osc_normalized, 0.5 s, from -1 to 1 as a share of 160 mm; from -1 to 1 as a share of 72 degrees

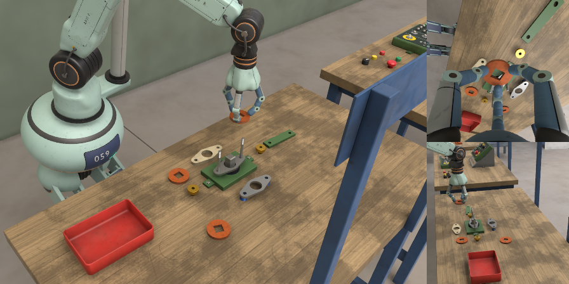R 437 185 134, 1 0 -100, 99 -14 1, 42, tips 0 -28 145, 26 15 145, -26 15 145. Base. Camera 971 -649 791, -47 63 -61, 78 62 5

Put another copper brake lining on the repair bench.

[-0.083, 0.183, -0.464, 0.000, 0.000, 0.000, 0.62, 0.000, 0.000, 0.000, 0.000, 0.000, 0.000, 0.000, 0.000, 0.000, 0.000, 0.000, 0.000]
